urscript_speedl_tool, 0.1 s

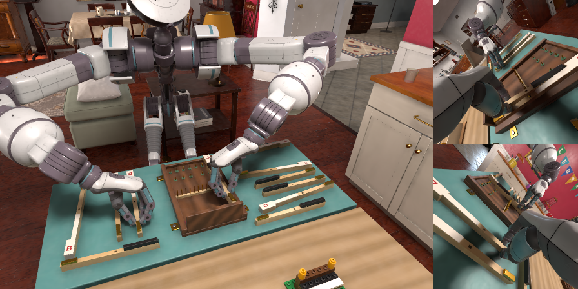R -221 625 586, 22 95 -22, 92 -13 36, 7, tips 21 43 154, 29 71 156, 5 70 154. L 35 586 668, 0 98 -20, 94 7 33, 7, tips 21 -44 155, 30 -71 157, 5 -72 155. Base. Camera 651, 1 54 84, 100 -1 0

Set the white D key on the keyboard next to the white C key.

speedl(in_tool([-0.008, 0.006, -0.016, 0.00, 0.00, 0.00]), a=5) # right
rq_move(255) # right
set_thumb([0.000, 0.000, 0.000]) # right
set_index([0.000, 0.000, 0.000]) # right
set_middle([0.000, 0.000, 0.000]) # right
speedl(in_tool([0.000, 0.000, 0.000, 0.00, 0.00, 0.00]), a=5) # left
rq_move(255) # left
set_thumb([0.020, 0.020, 0.010]) # left
set_index([0.000, -0.060, 0.020]) # left
set_middle([-0.010, 0.010, 0.000]) # left
set_base([0.000, 0.000, 0.00])
